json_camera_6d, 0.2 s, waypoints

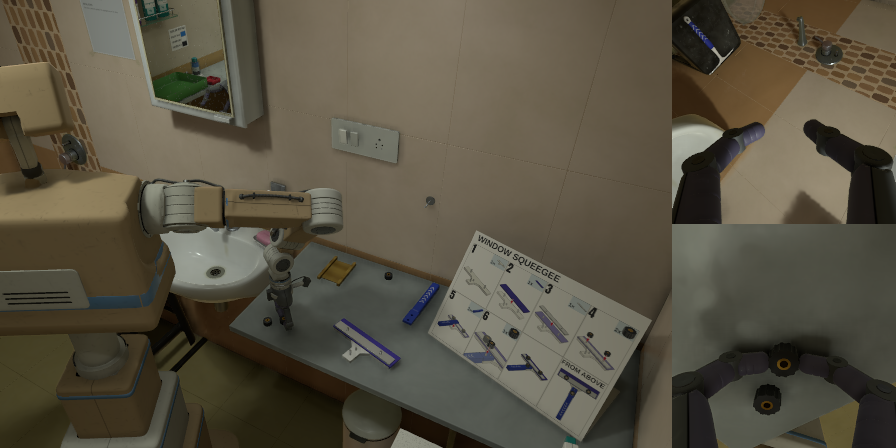R -150 282 1478, 0 82 57, 40 53 -75, 22, tips 0 -20 130, 0 19 131. L -896 -83 1539, -12 -7 99, -48 -87 -12, 35, tips 0 26 146, 0 -26 146. Base. Camera 1076, -1 -82 -57
{"right": {"position": [-0.150, 0.282, 1.478], "rotation": [0.914, -0.233, 0.331, 0.405, 0.525, -0.749], "gripper": 0.022, "thumb": [0.000, -0.020, 0.130], "index": [0.000, 0.019, 0.131]}, "left": {"position": [-0.896, -0.083, 1.539], "rotation": [-0.870, 0.489, -0.068, -0.480, -0.870, -0.115], "gripper": 0.035, "thumb": [0.000, 0.026, 0.146], "index": [0.000, -0.026, 0.146]}, "base": [0.000, 0.000, 0.000]}

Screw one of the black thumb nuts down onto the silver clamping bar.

{"right": {"position": [-0.150, 0.282, 1.478], "rotation": [0.914, -0.233, 0.331, 0.405, 0.525, -0.749], "gripper": 0.006, "thumb": [0.000, -0.015, 0.127], "index": [0.000, 0.009, 0.125]}, "left": {"position": [-0.895, -0.083, 1.539], "rotation": [-0.870, 0.488, -0.069, -0.479, -0.870, -0.115], "gripper": 0.035, "thumb": [0.000, 0.026, 0.146], "index": [0.000, -0.026, 0.146]}, "base": [0.000, 0.000, 0.000]}
